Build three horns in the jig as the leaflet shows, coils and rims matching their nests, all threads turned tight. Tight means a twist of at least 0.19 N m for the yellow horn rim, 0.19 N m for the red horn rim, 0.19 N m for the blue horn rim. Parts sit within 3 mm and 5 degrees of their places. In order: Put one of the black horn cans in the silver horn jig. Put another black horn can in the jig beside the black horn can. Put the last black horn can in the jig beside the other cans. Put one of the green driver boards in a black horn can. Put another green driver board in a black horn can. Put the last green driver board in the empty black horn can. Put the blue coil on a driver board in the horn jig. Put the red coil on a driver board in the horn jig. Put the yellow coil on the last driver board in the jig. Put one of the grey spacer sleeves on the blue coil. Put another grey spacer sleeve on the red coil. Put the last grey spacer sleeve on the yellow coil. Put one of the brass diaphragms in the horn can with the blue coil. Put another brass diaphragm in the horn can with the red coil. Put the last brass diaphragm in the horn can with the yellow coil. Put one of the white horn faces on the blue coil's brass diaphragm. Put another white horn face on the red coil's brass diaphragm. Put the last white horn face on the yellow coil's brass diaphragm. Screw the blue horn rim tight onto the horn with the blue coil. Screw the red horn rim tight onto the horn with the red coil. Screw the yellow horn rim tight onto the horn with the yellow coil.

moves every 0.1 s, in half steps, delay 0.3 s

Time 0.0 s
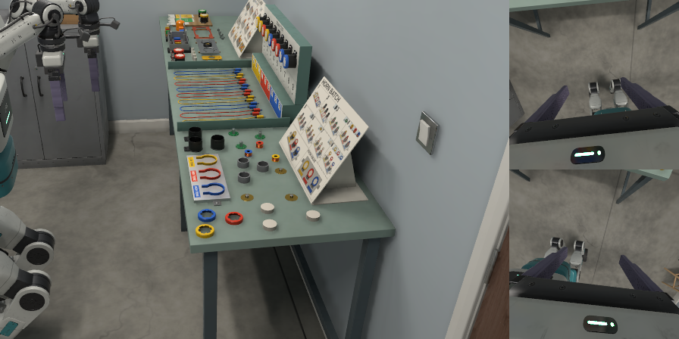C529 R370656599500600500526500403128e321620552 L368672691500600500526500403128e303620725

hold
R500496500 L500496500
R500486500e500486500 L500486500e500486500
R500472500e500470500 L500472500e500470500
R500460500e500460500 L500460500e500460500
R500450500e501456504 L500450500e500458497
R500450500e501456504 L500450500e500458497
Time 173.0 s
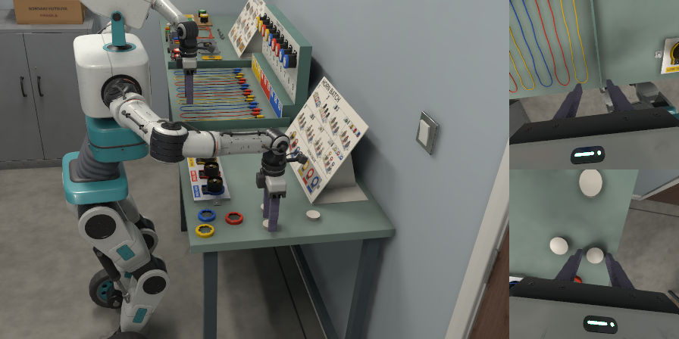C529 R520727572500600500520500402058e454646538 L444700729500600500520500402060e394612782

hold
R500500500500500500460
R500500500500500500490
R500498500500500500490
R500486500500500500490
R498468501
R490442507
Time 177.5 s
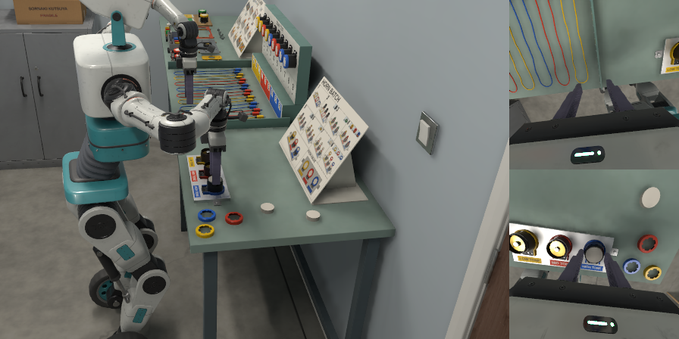C529 R477716614500600500519500402050e459642541 L444700729500600500520500402060e394612782

R578492461
R587500456499500498500
R592502455
R592502455
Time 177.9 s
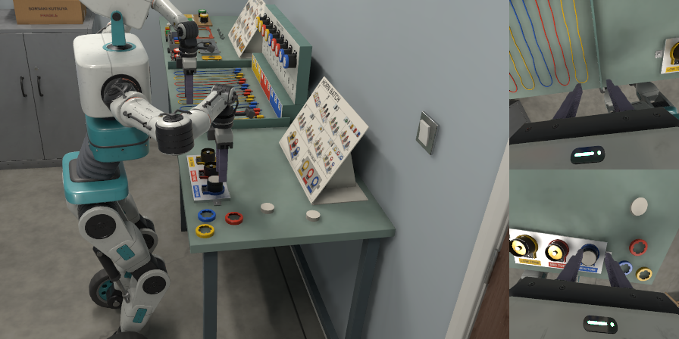C529 R484711610499600500519500402058e457642540 L444700729500600500520500402060e394612782

R586506457e514490512
R579510462
R563520470500498497500
R543530480
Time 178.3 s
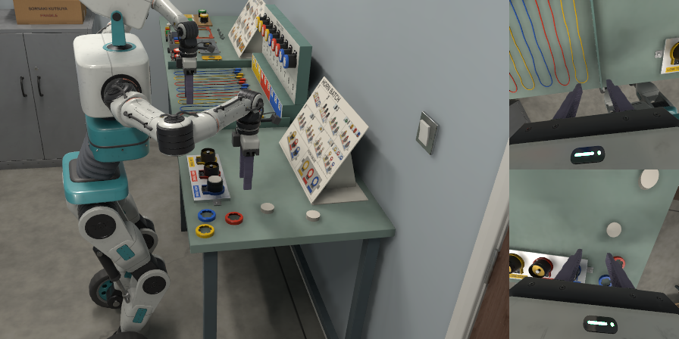C529 R503712601499600500519500402058e458642541 L444700729500600500520500402060e394612782

R524532489499500498500
R514528495
R506520498
R500512500
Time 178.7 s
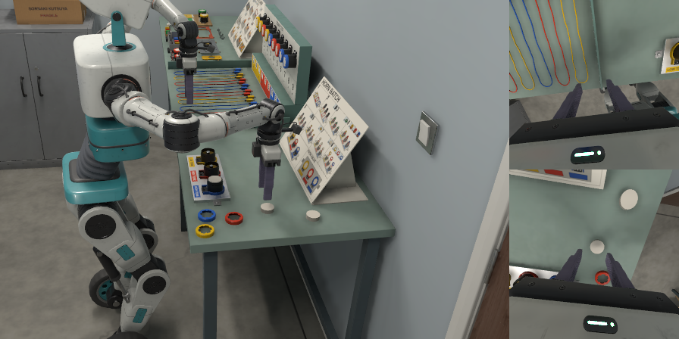C529 R517716594500600500520501402058e461641544 L444700729500600500520500402060e394612782

hold
hold
R500500500
hold
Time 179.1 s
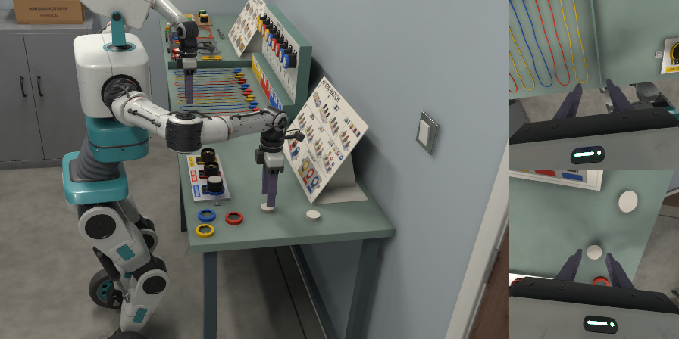C529 R519720593500600500520500402058e463642544 L444700729500600500520500402060e394612782

hold
R500510500
R500522500
R500528500
R499526498
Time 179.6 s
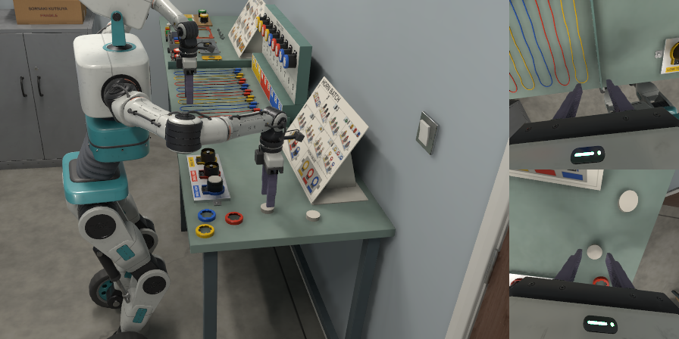C529 R518721593500600500520500402058e462642544 L444700729500600500520500402060e394612782

R500518500
R500510500
hold
hold
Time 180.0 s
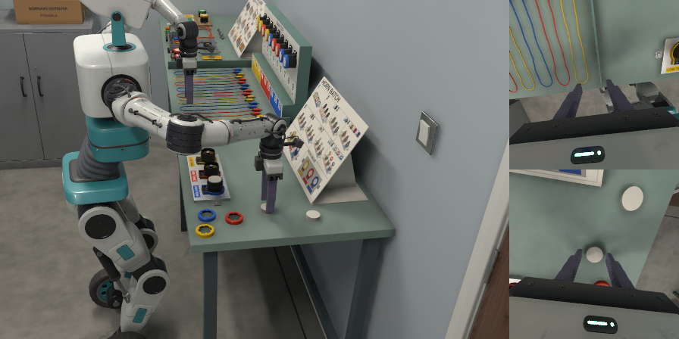C529 R518726593500600500520500402058e463644545 L444700729500600500520500402060e394612782

R500500500500500500460
R500500500500500500460
R500500500500500500460
R500500500500500500460
R500500500500500500490
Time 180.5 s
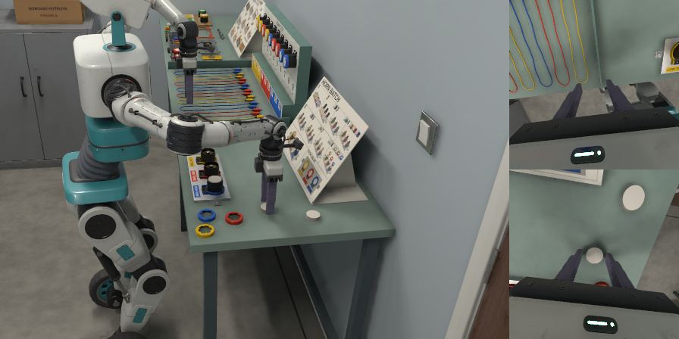C529 R518727593500600500520500402058e463644545 L444700729500600500520500402060e394612782

R500500500500500500490
R500498500500500500490
R500486500
R498470501
R494448505
R487434512
